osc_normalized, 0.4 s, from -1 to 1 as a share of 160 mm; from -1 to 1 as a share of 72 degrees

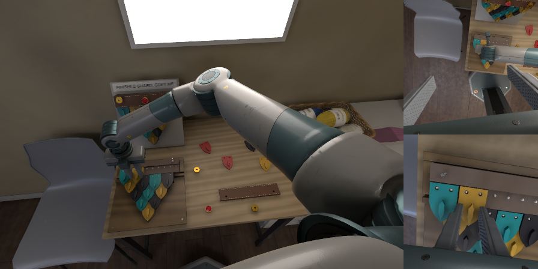R 575 85 58, 0 0 -100, -26 -97 0, 28. L 611 171 690, 0 0 -100, 0 -100 0, 128. Base. Head -21 50. Camera 129 -27 768, 59 -24 -77, -37 -93 0

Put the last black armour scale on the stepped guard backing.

[-0.014, -0.355, 0.178, -0.001, 0.000, 0.008, 0.56, 0.000, 0.003, 0.000, 0.000, 0.000, 0.000, -1.00, 0.000, 0.000, 0.000, 0.000, 0.000]
